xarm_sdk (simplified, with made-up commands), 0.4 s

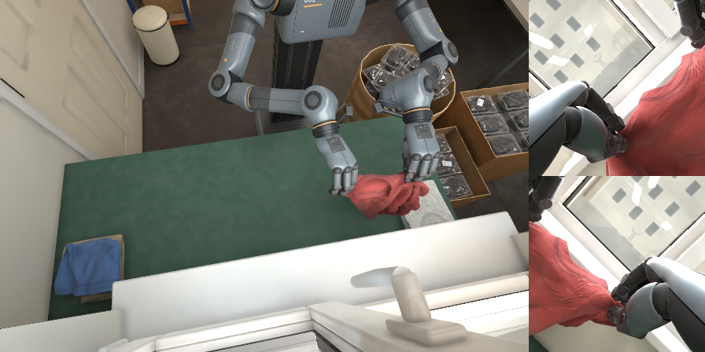R 708 -121 323, 54 -2 -84, 83 16 53, 0, tips 18 44 121, 25 61 125, 6 58 125, -13 52 121. L 714 64 325, 55 0 -83, -82 18 -55, 0, tips 16 -36 124, 24 -53 126, 6 -52 127, -13 -48 120. Base. Camera 901 -366 974, -37 8 -93, 19 98 1
right.set_servo_cartesian([707.5, -121.3, 323.0, 147.6, 5.8, 97.4])
right.set_gripper_position(0)
right.move_thumb(18.1, 44.5, 120.5)
right.move_index(24.7, 60.7, 125.3)
right.move_middle(5.6, 58.1, 124.9)
right.move_ring(-13.0, 52.3, 121.1)
left.set_servo_cartesian([713.6, 63.6, 325.4, -146.7, 5.5, -98.5])
left.set_gripper_position(1)
left.move_thumb(15.6, -35.7, 124.3)
left.move_index(24.0, -52.9, 125.5)
left.move_middle(5.6, -51.8, 126.9)
left.move_ring(-12.7, -47.9, 120.5)
base.move(0.0, 0.0, 0.0)

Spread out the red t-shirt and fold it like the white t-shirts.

right.set_servo_cartesian([667.9, -120.4, 288.0, 153.1, 5.0, 97.9])
right.move_thumb(21.7, 70.4, 106.4)
right.move_index(22.6, 37.3, 114.9)
right.move_middle(5.6, 46.7, 119.3)
right.move_ring(-13.2, 52.6, 121.0)
left.set_servo_cartesian([674.2, 64.9, 290.6, -152.2, 4.5, -99.0])
left.set_gripper_position(0)
left.move_thumb(21.9, -75.8, 103.6)
left.move_index(22.0, -29.6, 114.1)
left.move_middle(5.6, -36.6, 117.8)
left.move_ring(-12.2, -47.9, 120.5)
base.move(-0.1, 0.0, 0.0)
